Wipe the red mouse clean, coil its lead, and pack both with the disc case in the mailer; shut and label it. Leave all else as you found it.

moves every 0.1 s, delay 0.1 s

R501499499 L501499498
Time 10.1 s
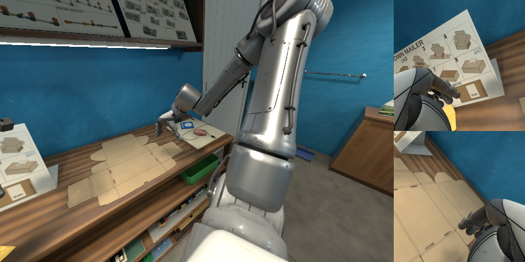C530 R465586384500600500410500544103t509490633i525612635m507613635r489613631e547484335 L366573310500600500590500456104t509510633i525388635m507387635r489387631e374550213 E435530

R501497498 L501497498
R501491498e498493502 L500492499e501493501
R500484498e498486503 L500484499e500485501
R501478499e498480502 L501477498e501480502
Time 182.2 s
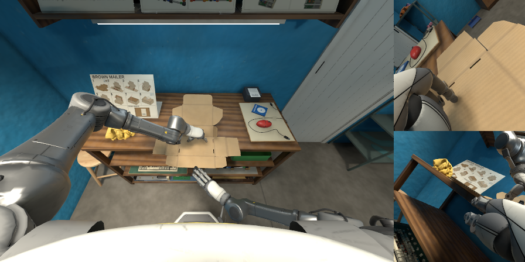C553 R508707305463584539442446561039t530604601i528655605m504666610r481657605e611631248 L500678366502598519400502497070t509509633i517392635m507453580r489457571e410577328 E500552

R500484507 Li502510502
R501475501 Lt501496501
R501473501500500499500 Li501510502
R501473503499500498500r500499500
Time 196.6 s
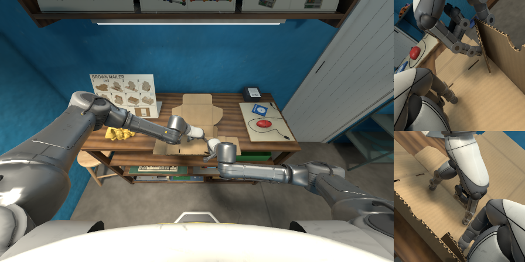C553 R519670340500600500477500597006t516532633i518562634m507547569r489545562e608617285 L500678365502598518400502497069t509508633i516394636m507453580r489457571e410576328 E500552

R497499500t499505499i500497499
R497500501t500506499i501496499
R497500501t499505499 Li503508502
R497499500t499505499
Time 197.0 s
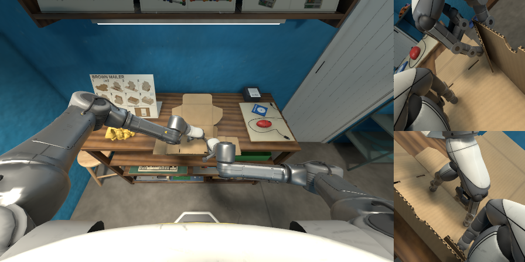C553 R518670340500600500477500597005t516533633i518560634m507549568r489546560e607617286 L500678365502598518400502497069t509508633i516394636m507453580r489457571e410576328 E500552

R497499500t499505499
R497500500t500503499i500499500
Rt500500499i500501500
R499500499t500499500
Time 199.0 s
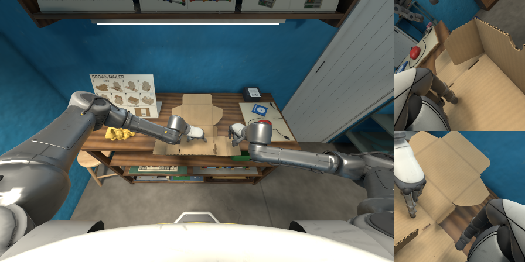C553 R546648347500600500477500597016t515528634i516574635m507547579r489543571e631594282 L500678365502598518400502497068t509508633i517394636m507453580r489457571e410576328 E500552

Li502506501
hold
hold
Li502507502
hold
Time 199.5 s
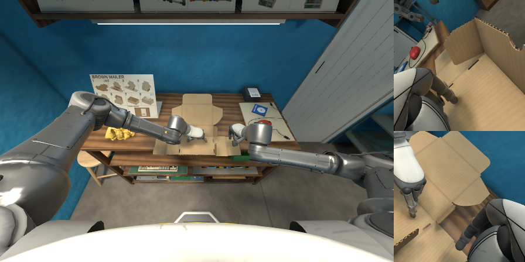C553 R546648346500600500477500597016t515528634i516574635m507547580r489543571e631594281 L500678365502598518400502497069t509508633i516394636m507453580r489457571e410576328 E500552

Li502508502
Ri500501500
Rt501508500i500512501m499500508r500500502
Rt507539493i501540497m498513536r499500520
Rt512561480i506565481m496561554r496531553
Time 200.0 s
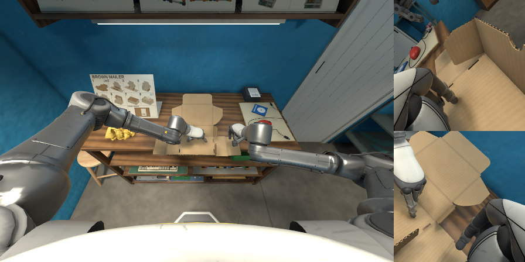C553 R546648346500600500477500597016t515529634i516577636m507547582r489543571e631594281 L500678365502598518400502497068t509508633i516394636m507453580r489457571e410576328 E500552

Rt514565468i507562473m498608527r493588548 Li502507502
Rt510544471i509537477m500604492r493609513
Rt504518486i507514488r496578484
Rt502506493i505505494m501518484r499530482 Li502506501
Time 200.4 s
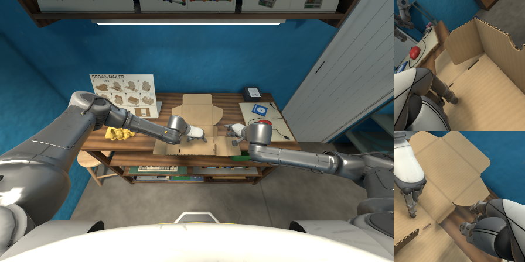C553 R546648346500600500477500597033t529598608i523648612m504647626r483622628e631594281 L500678365502598518400502497068t509508633i516394636m507453580r489457571e410576328 E500552

Rt501502497i503505494r499510490 Li502504501
Rm500502497 Li502503501
Rm500503496
Li502503500
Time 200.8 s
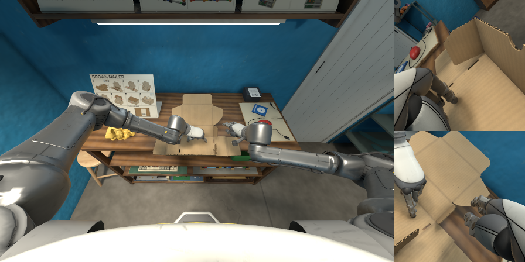C553 R546648346500600500477500597037t530604601i529654605m505663614r481655607e631594281 L500678365502598518400502497068t509508633i516394636m507453580r489457571e410576329 E500552

Rm500503496 Li502502500
Li503501500
hold
Rm500503496
Li502503501
Li502504501
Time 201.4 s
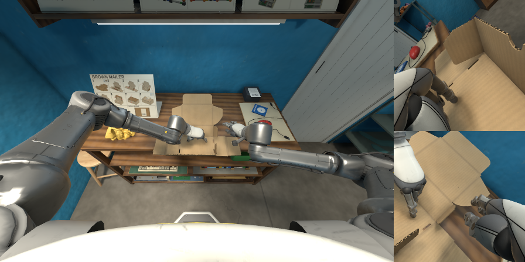C553 R546648346500600500477500597038t530604601i529655604m505662614r481656605e631594281 L500678365501598518400502497068t509507633i517393635m507453580r489457571e410576329 E500552

Li502505501
R505507485502493501500 Li502506502
R514518461505483503500
R521524445507476504500 Li502507502
R524527440508474505500 Li502507502
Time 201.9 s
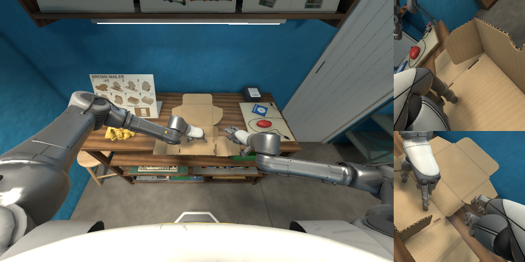C553 R550653336498600505462495592038t530604601i529655604m505662615r481656605e637593272 L500678365501598518400502497068t509507633i517393636m507453580r489457571e411576328 E500552

R521531444508477505500
R516535450509480506500
R509541463511489508500e495524435
R502547476513500511500e471556420 Li502505501
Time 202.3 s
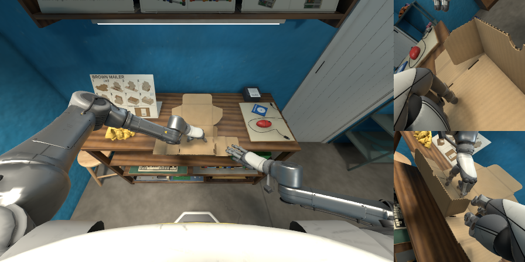C553 R557666315487598517436479574038t530604601i529655604m505662615r481656605e645589245 L500678365502598518400502497068t509508633i516394636m507453580r489457571e410576329 E500552

R497551484513506512500
R497552488513509510500 Li502504501
R498552492512509509500
R497550500509507507500 Li503504501
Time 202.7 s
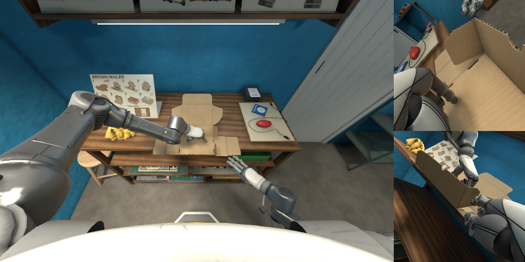C552 R555686310474589536447455572038t530604601i529655604m505662615r481656605e623616209 L500678366502598518400502497068t509508633i516393636m507453580r489457571e410576329 E500552

R495545511506504505500
R494531522503501502500
R495516528501500500500
R498503529500499499500
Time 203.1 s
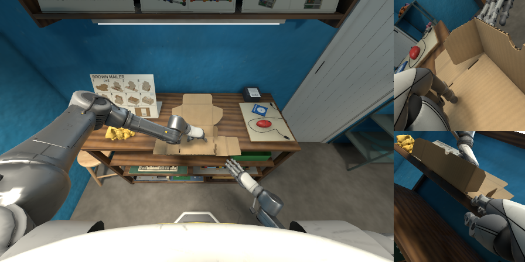C552 R554702317469584545453446570038t530604601i529655604m505662615r481656605e596634203 L500678366501598518400502497068t509507633i517393636m507453580r489457571e411576329 E500552

R500494527499497499500 Li502505501
R504483522498492499500 Li502506501
R508474517497487498500e551478537
R509471517496484496500i500500501 Li502507502
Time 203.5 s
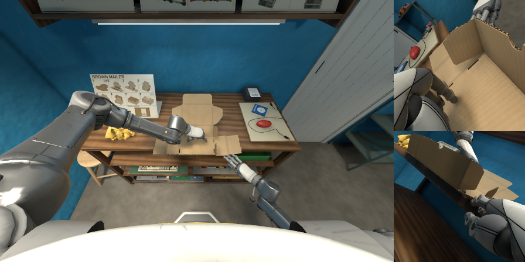C553 R555699327467585541447448566037t530604601i530653606m505662615r481656606e603634216 L500678366501598518400502497068t509508633i516393635m507453580r489457571e411576329 E500552

R508472521495484495500i498503497 Li503508502
R506473524494484494500 Li503509502
R503473525493482493500i498503497 Li503509502
R500472524493480492500i499504495
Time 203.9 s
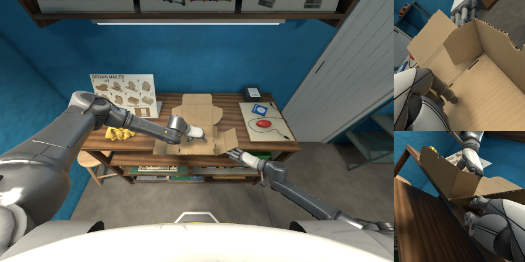C553 R558688336467591527428458555036t530604601i529652607m505662615r481656605e625620237 L500678366502598518400502497069t509508633i516394636m507453580r489457571e410576329 E500552

R498472523494479491500i500504495
R494472522494480489500i500504496
R489474520494483488500i501505495
R481480514495488490500i501504495
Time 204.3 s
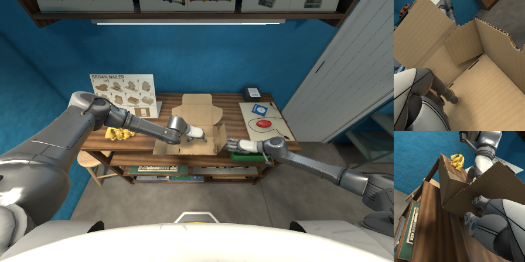C553 R557677345476597510410474534037t530604601i528655605m505662615r481656605e634600267 L500678365502598518400502497069t509508633i517394636m507453580r489457571e410576328 E500552

R475488507497494494500i501503495
R480494502i501502497
Ri501501498m500505493
R509505494501502504500i501501499m500507492
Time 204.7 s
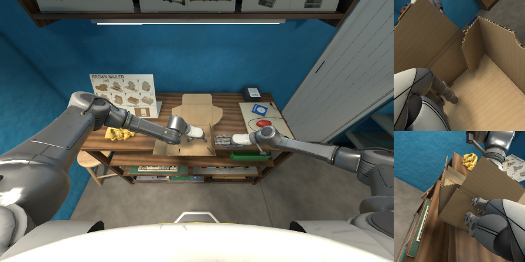C553 R550673347483598505406482528037t530604601i529656603m504660617r481656605e632591282 L500678365502598518400502497069t509508633i517394636m507453580r489457571e410576328 E500552

R525513488503506509500m501507491
R526520482504512511500m501506492
R515522479505517510500m501505492
R508516473504518507500i500498502m500504494
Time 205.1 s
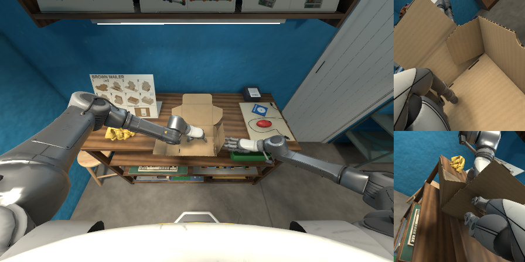C553 R558679343472595512413470538040t530604601i529657603m505664612r481656605e634599268 L500678365502598518400502497069t509508633i517394636m507453580r489457571e410576328 E500552

R509505466503516504500m500502497
R512492458502513502500i500499500
R515482452500510499500i500500499
R515475454499508498500m500503497
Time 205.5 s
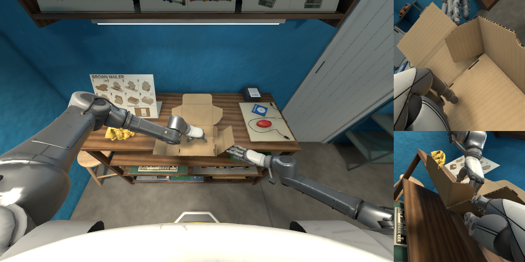C553 R562679328470593521425464555038t530604601i529655605m505664613r481656605e637605243 L500678365502598518400502497069t509508633i517394636m507453580r489457571e410576329 E500552

R513471461499506498500 Li502508502
R506463479498498496500m500502497
R499453498497490495500m500501498
R496447512496486494500m500499500
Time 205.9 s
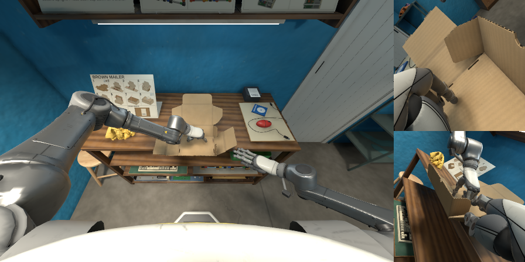C552 R566665316476595520425469558039t530604601i529655604m505666610r481656605e646589233 L500678366502598518400502497068t509508633i516394636m507453580r489457571e410576330 E500552

R495444516495485494500e511430556
R495442518495484493500e503439548
R495444517495485494500e498450538
R497462511496490496500
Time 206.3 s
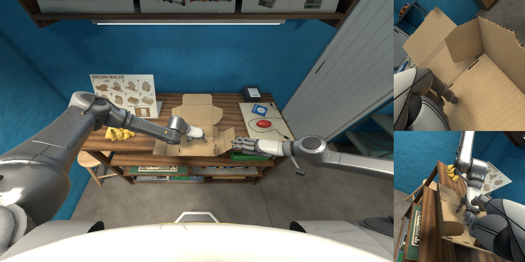C553 R565642322482598510411479541039t530604601i529655604m505665610r481656605e651561254 L500678365502598518400502497068t509508633i516394636m507453580r489457571e410576329 E500552

R499483504
hold
hold
hold
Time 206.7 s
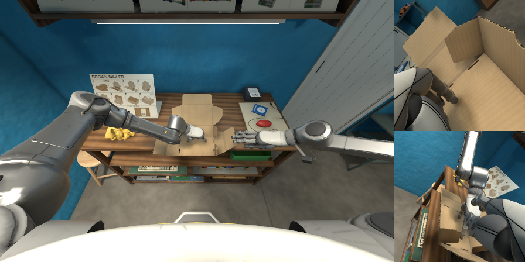C553 R565635324484598506408482536039t530604601i529655604m505665610r481656605e651553260 L500678365502598518400502497068t509508633i516394636m507453580r489457571e410576329 E500552

hold
R498499500
R498499500
R498499500
hold
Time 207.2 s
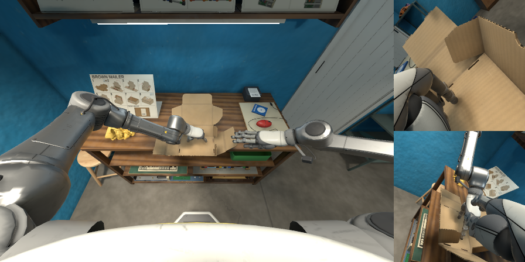C553 R565635324483598506409482536039t530604601i529655604m505665610r481656605e651553260 L500678365502598518400502497069t509508633i516394636m507453580r489457571e410576329 E500552

hold
R499499500
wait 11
Li503508502
hold
hold
hold
hold
hold
Li502507502
hold
Li502506501
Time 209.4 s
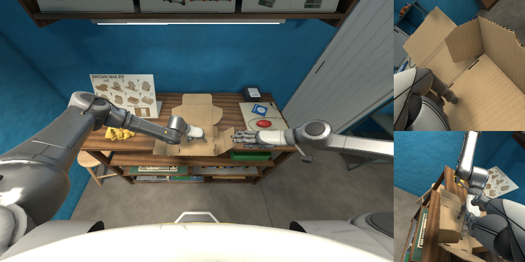C553 R564635324483598506409482536039t530604601i529655604m505665610r481656605e651553260 L500678365502598518400502497068t509508633i517394636m507453580r489457571e410576329 E500552

hold
Li502504501
Li502504501
hold
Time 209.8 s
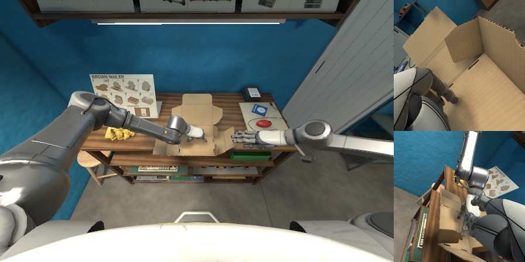C553 R564635324483598506409482536039t530604601i529655604m505665610r481656605e651553260 L500678365502598518400502497068t509508633i516394636m507453580r489457571e410576329 E500552

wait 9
Li503505501
hold
hold
Re499491507
Re497484511 Li502506502e505501501
Re496485512 Li502507502
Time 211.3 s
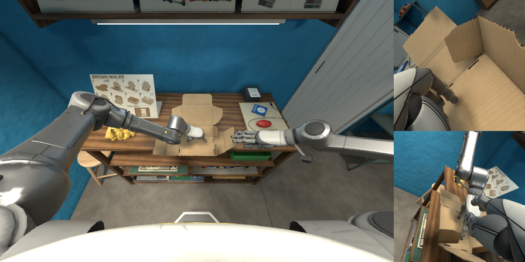C553 R564635324483598506409482536039t530604601i529655604m505665610r481656605e650552261 L500678365502598518400502497068t509508633i517393635m507453580r489457571e410576329 E500552

Re497487510 Li502508502e504502501
Re496484511
Re496485510
hold
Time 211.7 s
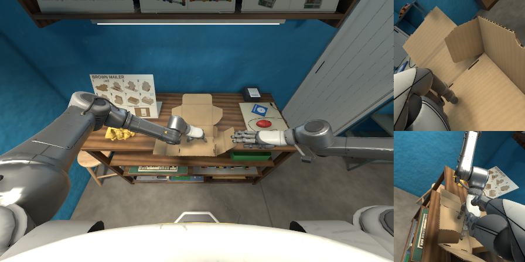C553 R564635324483598506409482536039t530604601i529655604m505665610r481656605e649545265 L500678365502598518400502497068t509508633i517394636m507453580r489457571e410576328 E500552

Re497493506
hold
hold
R499500500500500499500
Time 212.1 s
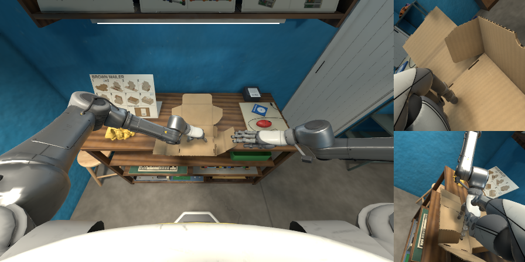C553 R564635324483598506409482536039t530604601i529655604m505665610r481656605e648541267 L500678365502598518400502497068t509508633i517394636m507453580r489457571e410576329 E500552

hold
hold
hold
R502496518493499497500
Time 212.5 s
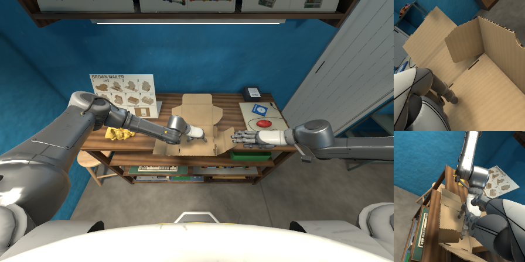C553 R564635324484599506408483536039t530604601i529655604m505665610r481656605e648540267 L500678365502598518400502497068t509508633i517394636m507453580r489457571e410576328 E500552

R505493537486499494500e482486545
R507491549481499492500e474488555
R509493556477500490500e466491562
R510495561479500490500
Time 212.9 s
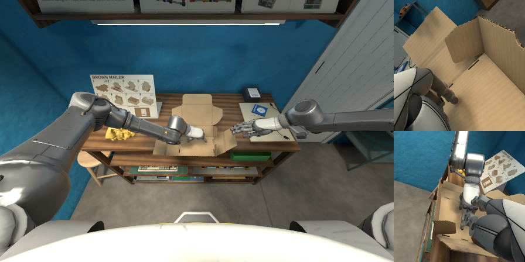C553 R568633339492599485407498537039t530604601i529655604m505665610r481656605e642537282 L500678365502598518400502497068t509508633i516394636m507453580r489457571e410576328 E500552

R510505559494502496500
R511519553510504502500
R514531547519505506500
R513536545522505507500
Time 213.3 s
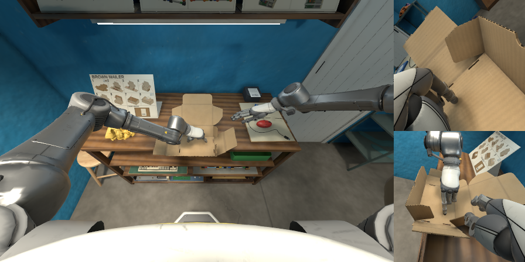C553 R573638362493598482408501540039t530604601i529655604m505665610r481656605e632541298 L500678365502598518400502497068t509508633i517394636m507453580r489457571e410577328 E500552

R510540542520503507500
R505543538516501506500
R500547532510497505500
R497549526505494503500
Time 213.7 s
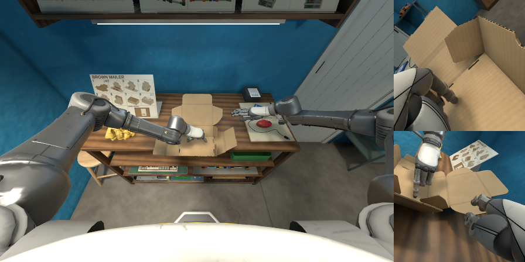C553 R576655381483598505410482541039t530604601i529655604m505665610r481656605e630564299 L500678365502598518400502497068t509508633i517394636m507453580r489457571e410577328 E500552

R496551524503493502500
R494548521502493502500
R491535515502495501500e446542520
R489522509502497500500e455531514
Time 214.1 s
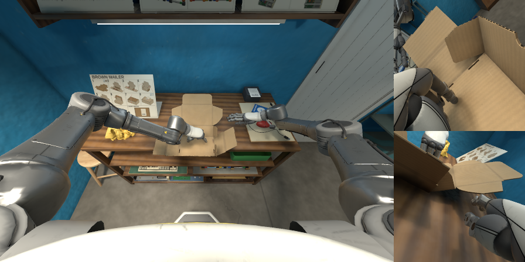C553 R575675390477597506408477530039t530604601i529655604m505665610r481656605e612588308 L500678365502598518400502497068t509508633i517394636m507453580r489457571e410577328 E500552

R491520505500498500500e448532511
R483512505501497500500e447530509
R469500507502497500500e469513506
R463498502501498499500e493499505
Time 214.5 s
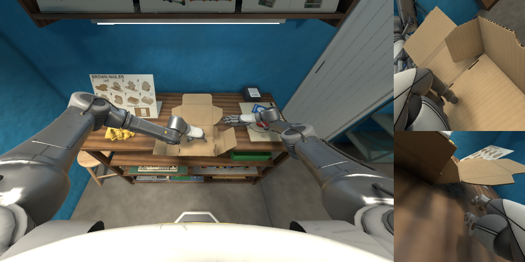C553 R569681394476597506407475526039t530604601i529655604m505665610r481656605e592600313 L500678365502598518400502497068t509508633i517394636m507453580r489457571e410576328 E500552

R462498500501498500500e498495505
R463497500501497500500e492497506
R462498500500497501500e486500506
R467495497500497501500e494497505
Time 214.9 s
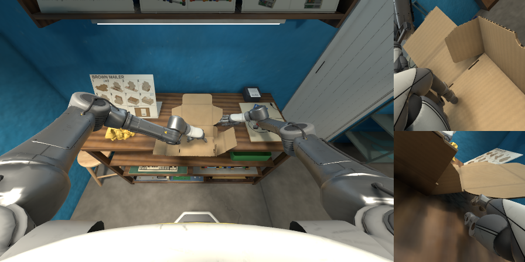C553 R553681395476597506406475522039t530604601i529655604m505665610r481656605e590599315 L500678365502598518400502497068t509508633i517394636m507453580r489457571e410576328 E500552

R475490491500496500500e508489503
R486482485501495500500i500499502e523481502
R494476479501493500500
R499474473500491498500
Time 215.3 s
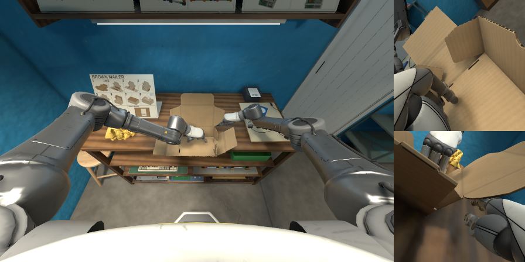C553 R544677391476597505404475516039t530604601i529654605m505665610r481656605e594593316 L500678365502598518400502497068t509508633i517394636m507453580r489457571e410576328 E500552

R501476470499488494500i500501499
R501483476498490493500
R500491488
R500497496499498500500
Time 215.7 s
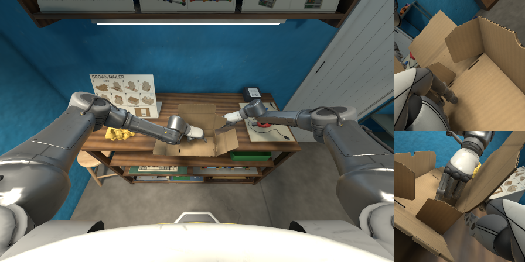C553 R544668381483599501401483503039t530604601i528655605m505665610r481656605e606580316 L500678365502598518400502497068t509508633i517394636m507453580r489457571e410576328 E500552

hold
R500505508500503501500i501501499
R501514524500511503500
R509520530500514503500
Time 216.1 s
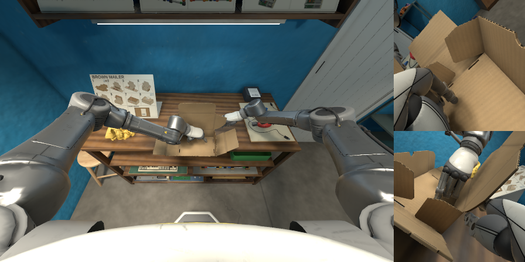C553 R545670384482598501402482506040t530604601i529656604m505665610r481656605e606581316 L500678365502598518400502497068t509508633i517394636m507453580r489457571e410576328 E500552

R521519523500513501500i500499500
R535513513501510499500i500499501 Li501508502
R548505502501507498500
R553497496500505498500
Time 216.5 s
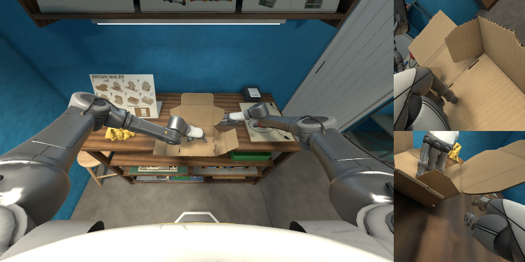C553 R556677392481598504405480523039t530604601i529655604m505665610r481656605e600590315 L500678365502598518400502497068t509508633i517394636m507453580r489457571e410576328 E500552

R550493493500504498500
R537482490500505498500 Li501507501
R519466484499506498500 Li502506501
R505453480499507498500 Li502505501
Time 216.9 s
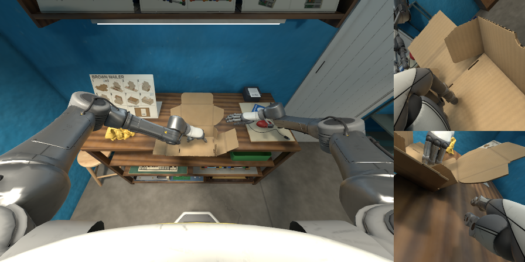C553 R575671389484598505406483530039t530604601i529655605m505665610r481656605e612586309 L500678365502598518400502497068t509508633i516394636m507453580r489457571e410576328 E500552

R499447478500507498500
R498446478499507499500
R498447478499507499500
R498459483499506500500
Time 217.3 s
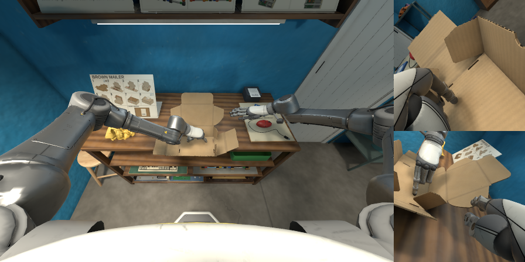C553 R575649380487599507410486540039t530604601i529655605m505665610r481656605e630565300 L500678365502598518400502497068t509508633i516394636m507453580r489457571e410576328 E500552

R499479491
Li502506502
Li502507502
hold
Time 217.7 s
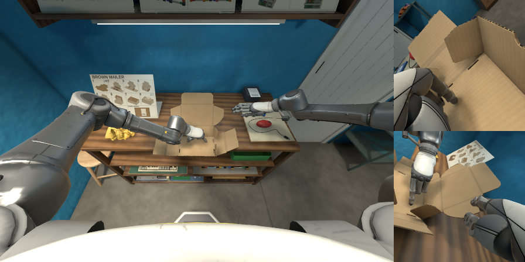C553 R575642376487599507411486544039t530604601i529655605m505665610r481656605e635555295 L500678365502598518400502497068t509508633i516394636m507453580r489457571e410576328 E500552

Li502505501
Li502504501
hold
Li502503501
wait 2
Li502503500
Li502502500
hold
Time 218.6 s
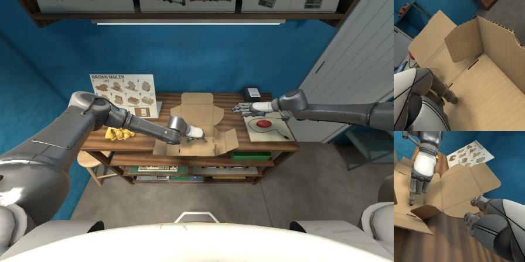C553 R575642376487599506411486544039t530604601i529655605m505665610r481656605e635555295 L500678365502598518400502497068t509507633i516394636m507453580r489457571e410576328 E500552

hold
Li502504501
hold
Li502506502
hold
Li502507502
Li503508502
